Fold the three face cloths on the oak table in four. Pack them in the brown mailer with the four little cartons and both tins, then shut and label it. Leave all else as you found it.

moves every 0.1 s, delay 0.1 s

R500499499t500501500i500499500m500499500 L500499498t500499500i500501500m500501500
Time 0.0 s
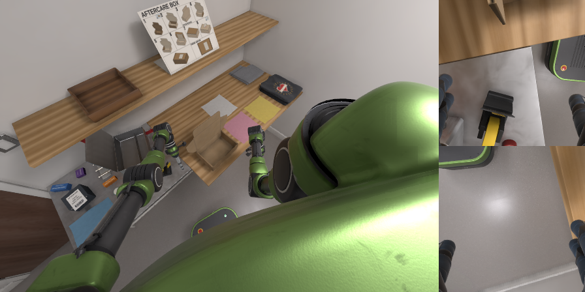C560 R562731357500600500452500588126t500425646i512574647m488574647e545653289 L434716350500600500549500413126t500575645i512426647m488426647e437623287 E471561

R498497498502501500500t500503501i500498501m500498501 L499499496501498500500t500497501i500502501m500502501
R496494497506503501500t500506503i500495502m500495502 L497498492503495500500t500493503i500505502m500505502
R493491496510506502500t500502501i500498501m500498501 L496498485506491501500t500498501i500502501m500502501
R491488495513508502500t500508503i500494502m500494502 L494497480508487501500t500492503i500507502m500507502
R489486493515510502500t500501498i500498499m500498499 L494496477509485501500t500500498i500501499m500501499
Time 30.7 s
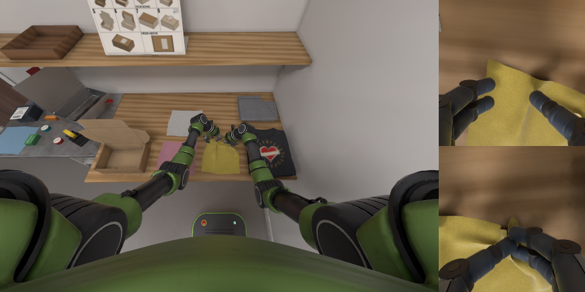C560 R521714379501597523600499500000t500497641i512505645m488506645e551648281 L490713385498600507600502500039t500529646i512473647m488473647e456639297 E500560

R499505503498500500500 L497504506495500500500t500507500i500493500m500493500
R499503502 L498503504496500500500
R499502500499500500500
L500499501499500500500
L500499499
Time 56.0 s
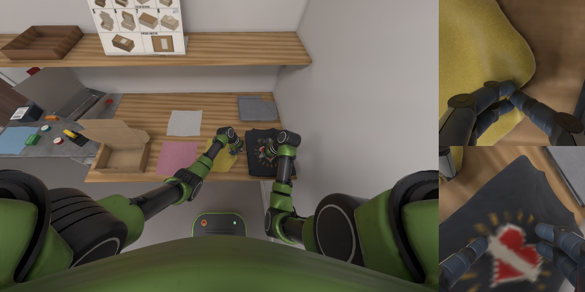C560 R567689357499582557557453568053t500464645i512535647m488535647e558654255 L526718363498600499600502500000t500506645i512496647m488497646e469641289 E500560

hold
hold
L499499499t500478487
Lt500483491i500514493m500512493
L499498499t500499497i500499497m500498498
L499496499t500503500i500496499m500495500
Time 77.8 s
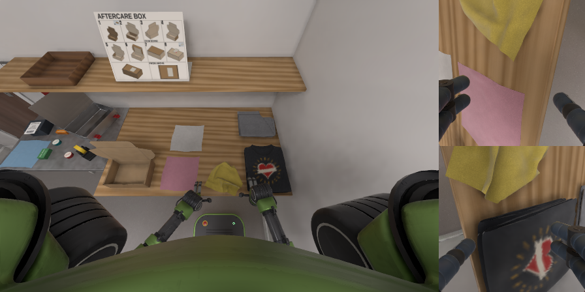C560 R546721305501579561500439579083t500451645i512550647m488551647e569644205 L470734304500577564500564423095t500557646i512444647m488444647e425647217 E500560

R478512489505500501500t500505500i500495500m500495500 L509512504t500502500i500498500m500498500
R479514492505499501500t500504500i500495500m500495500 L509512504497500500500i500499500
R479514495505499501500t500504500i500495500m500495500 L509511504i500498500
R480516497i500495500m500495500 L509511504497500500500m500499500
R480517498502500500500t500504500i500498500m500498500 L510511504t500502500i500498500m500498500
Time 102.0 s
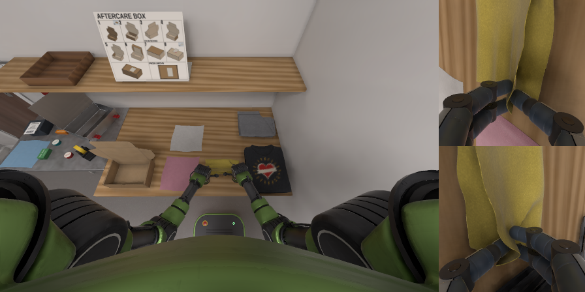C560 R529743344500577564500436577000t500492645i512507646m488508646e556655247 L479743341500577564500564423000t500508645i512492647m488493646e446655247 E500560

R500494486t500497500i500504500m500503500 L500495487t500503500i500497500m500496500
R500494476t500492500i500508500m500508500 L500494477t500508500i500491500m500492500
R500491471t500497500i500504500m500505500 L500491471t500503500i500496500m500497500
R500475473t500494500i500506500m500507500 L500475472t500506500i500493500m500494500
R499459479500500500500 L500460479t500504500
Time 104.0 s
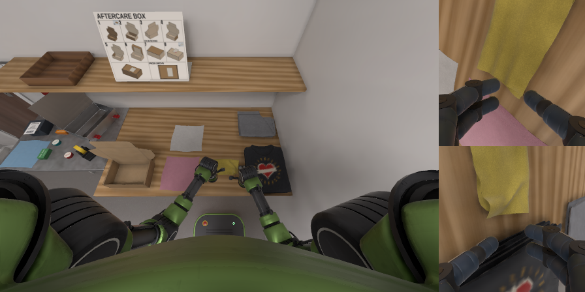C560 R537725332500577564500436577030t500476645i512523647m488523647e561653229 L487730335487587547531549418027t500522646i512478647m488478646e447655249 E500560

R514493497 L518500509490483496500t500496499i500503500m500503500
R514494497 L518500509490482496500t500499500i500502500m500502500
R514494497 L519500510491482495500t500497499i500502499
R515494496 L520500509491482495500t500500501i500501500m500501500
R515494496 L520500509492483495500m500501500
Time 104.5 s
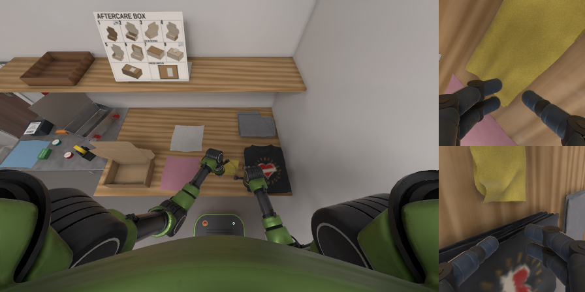C560 R543723331500577564500436577030t500476645i512523647m488523647e560653226 L495730339482594530555535424022t500520645i512481646m488480646e454653262 E500560

R514494496 L520500508492483495500t500501500i500499500m500499500
R514495496 L521502508494482494500t500500499i500501500m500501500
R514496496 L521503508495482492500t500499499i500500501m500499500
R514496496 L522504508497482492500t500499500i500501500m500502500
R514496496 L523504509497482491500t500501500m500499500
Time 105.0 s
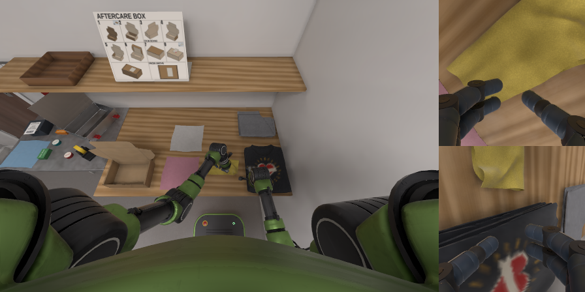C560 R550720329500577564500436577030t500476645i512523647m488523647e558652222 L505731343485598513578520441021t500519645i512481647m488480646e460650273 E500560

R514496496 L524506508497482492500t500497500i500503499m500503500
R515496496 L525507508497481492500t500499500i500501500m500502500
R514497495 L525508507497481492500t500497499i500502499
R514497495 L526508508497481491500t500500501i500501500
R514498494 L527509508498482491500t500498500i500502500m500501500
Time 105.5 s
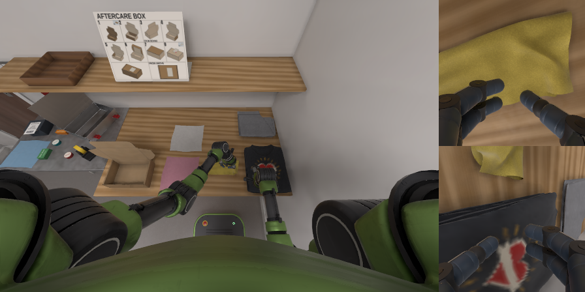C560 R556719328500577564500436577030t500476645i512523647m488523647e556651220 L515734346493600506592509462018t500518645i512483646m488483646e464647279 E500560

R514498493 L527510507498482492500t500501500i500499500m500499500
R514498493 L528511507498482492500t500497499i500502500m500503500
R514497493 L528511507497482492500t500501500i500500501m500501500
R512498494 L525509506498485493500
R509498495 L519507505498488494500i500499500
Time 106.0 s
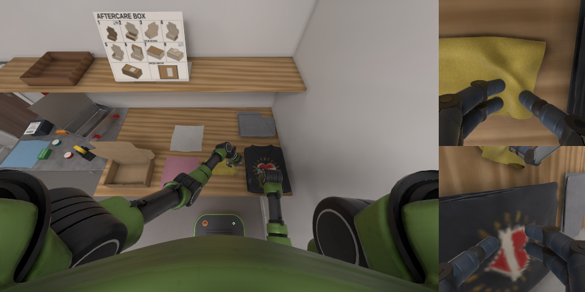C560 R562718326500577564500436577030t500476645i512523647m488523647e553651219 L527739350504600501599496489015t500516645i512484646m488484646e469643286 E500560

R505499497 L510511502
L504515501
L500516499
L499512499501499500500
L498507498
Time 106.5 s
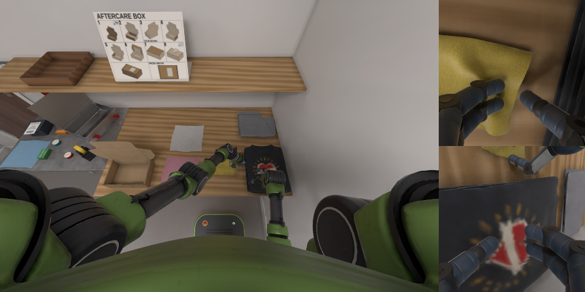C560 R565718325500577564500436577030t500476645i512523647m488523647e552651218 L533745351509600499600491499017t500518645i512484646m488484646e475636295 E500560

hold
Lm500499501
Li500499501
Lm500498501
L499501496500502500500t500501500i500497501m500496501
L501502487500507500500
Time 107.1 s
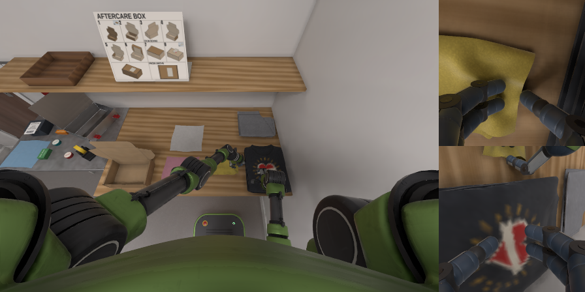C560 R565718325500577564500436577030t500476645i512523647m488523647e552651218 L533746352509600500600491500016t500518645i512485646m488485646e477633298 E500560

L502502476499513500500t500502500i500495501m500494501
L502502467499518500500i500495501m500494501
L500502463499520500500t500503501i500493502m500492502
L498502463500520500500t500502500i500493502m500492502
L496502465500520500500t500503500i500492502m500491502
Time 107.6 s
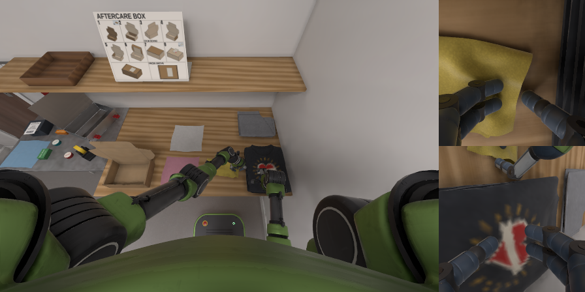C560 R565718325500577564500436577030t500476645i512523647m488523647e552651218 L534746342508600499597492479022t500520646i512481646m488481646e474640288 E500560

L494503466499521501500i500493501
L493503467499521501500t500504500i500492501m500492501
L491503469499520501500m500493501
L489503469499520500500t500503500i500493500m500492501
L488503471499520500500t500502500m500494501
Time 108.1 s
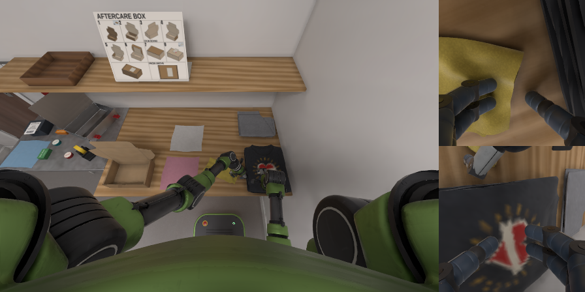C560 R565718325500577564500436577030t500476645i512523647m488523647e552651218 L533746331506600498588493453033t500524645i512474647m488474647e471644282 E500560

L486503472499520500500t500503500i500495500m500494501
L484503473499520501500
L482503474499520501500t500503500i500497501m500494501
L480503476499521501500m500495501
L479503477499520500500t500503500i500497501m500495501
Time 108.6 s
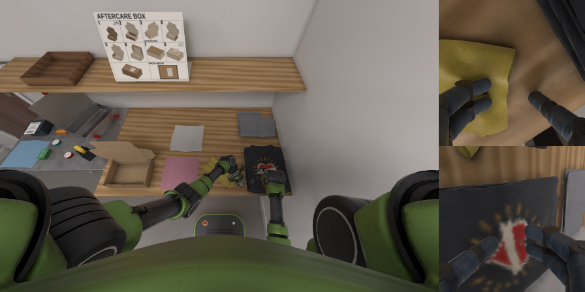C560 R565718325500577564500436577030t500476645i512523647m488523647e552651218 L528746320505600496570494429042t500528645i512469647m488470647e468648275 E500560

L477503479499520500500i500498500
L475503480499520500500t500503500i500497500m500495501
L473503481499520501500i500498500
L472503483499520501500t500503500i500497500m500494501
L470503484499520501500
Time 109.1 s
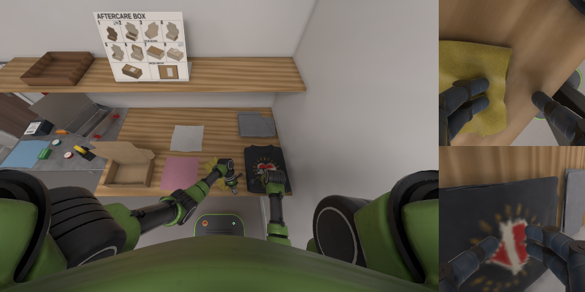C560 R565718325500577564500436577030t500476645i512523647m488523647e552651218 L519746313504600496546495411048t500532645i512466647m488467647e463650270 E500560

L468503486499520501500t500503500i500497500m500494501
L466503488499520501500
L465503489499520501500t500504500i500497500m500494501
L463503491499520501500t500503500
L463503492499519501500
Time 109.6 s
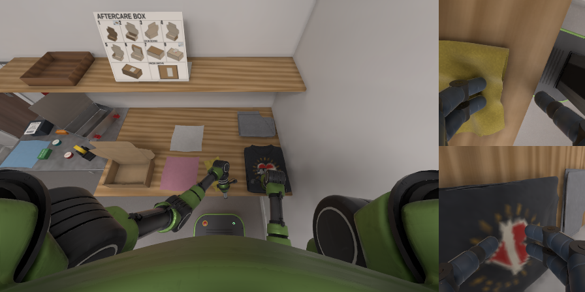C560 R565718325500577564500436577030t500476645i512523647m488523647e552651219 L507746308502600496517495402055t500535645i512463646m488463646e458652265 E500560

L472503495499513501500
Li500500501
Li500501500m500498501
Li500502500m500499501
Lm500500501
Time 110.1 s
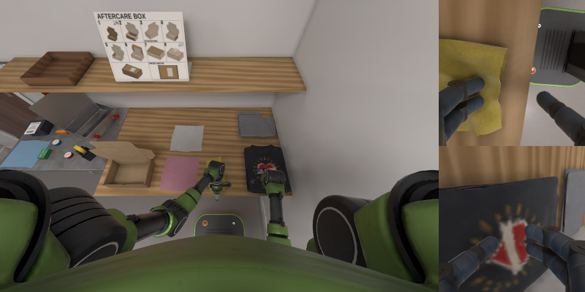C560 R565718325500577564500436577030t500476645i512523647m488523647e552651219 L498746306501600496500496400058t500537645i512462647m488461646e455653261 E500560

L497503497500500501500t500498500i500504500m500503501
L496505495505500501500t500497500i500502500m500502500
L495507492511500501500t500492499i500506500m500506500
L495508489516500501500t500498500i500504500m500505500
L495509488518500500500t500498500i500503500m500502500
L495509488518500500500t500492498i500508499m500508499
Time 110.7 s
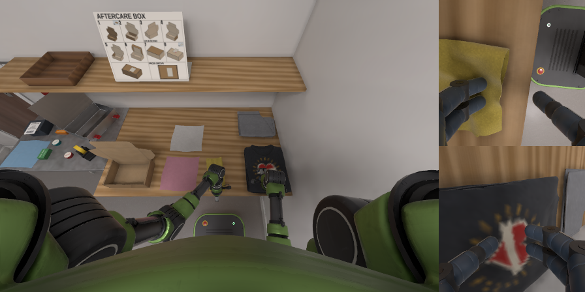C560 R565718325500577564500436577030t500476645i512523647m488523647e552651218 L497747305500599511499511401051t500532645i512464646m488464646e449655251 E500560

L495508490518500500500t500498500i500505500m500505500
L496507490519500501500i500501500
L496507491519500501500t500501502i500499501m500504501
L496507491519500500500t500500501
L496506492519500500500t500499500i500501500m500501500
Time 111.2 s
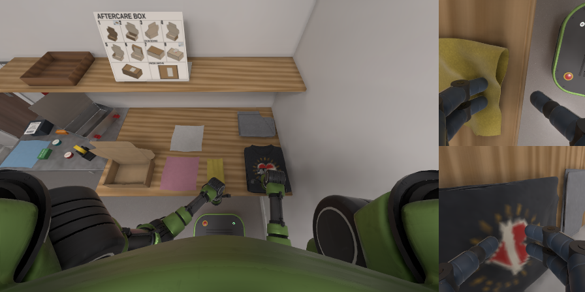C560 R565718325500577564500436577030t500476645i512523647m488523647e552651219 L496750302500592539499539408048t500530646i512464647m488465647e440655241 E500560

L496505492519500500500t500492498i500507499m500507499
L497504493519500499500t500497500i500504500m500504500
L497503493519500499500i500510500m500505500
L498503493519500499500t500499501m500505500
L498503493520500500500t500499500i500505500m500505500
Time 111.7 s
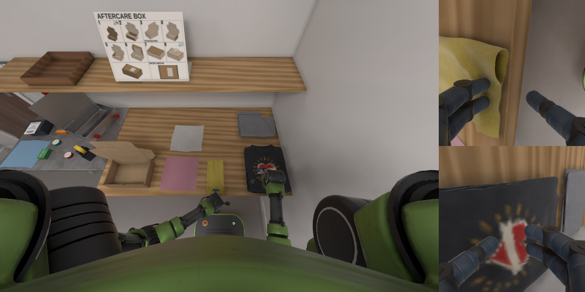C560 R565718325500577564500436577030t500476645i512523647m488523647e552651219 L495752300500579561499561421040t500525645i512468647m488468647e433654239 E500560

L498504494520500500500t500497500i500506500m500505500
L498504494519500500500i500506500m500505500
L498503494518500499500t500495500i500509500m500509500
L499500495513501499500t500495500i500506500m500505500
L500497496508501499500t500495500i500510499m500509500
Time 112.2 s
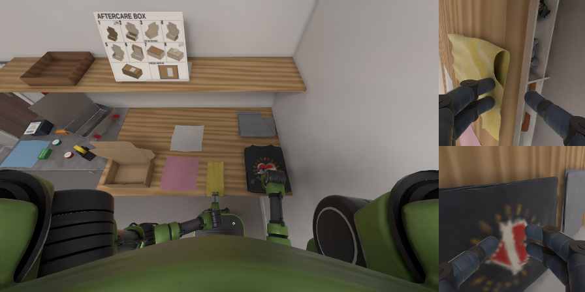C560 R565718325500577564500436577030t500476645i512523647m488523647e552651219 L495753298499558582500582442031t500522646i512474647m488474647e430653242 E500560

L499496496506500500500t500495500i500508499m500507499
L500496496506500500500t500495500i500507499m500510499
L500496495503500500500t500495500i500507499m500506499
L500496496499500500500t500495500i500506500m500506500
L500496497t500495500i500505500m500505500
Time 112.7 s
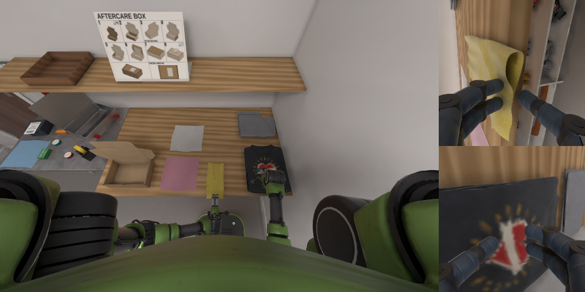C560 R565718325500577564500436577030t500476645i512523647m488523647e552651219 L495751296500548587500587452014t500515646i512483647m488484647e429653244 E500560

L500496499t500495500i500505500m500505500
Lt500495500i500506500m500505500
L500498500t500495500i500506500m500505500
Lt500495500i500506500m500505500
Lt500495500i500506500m500506500
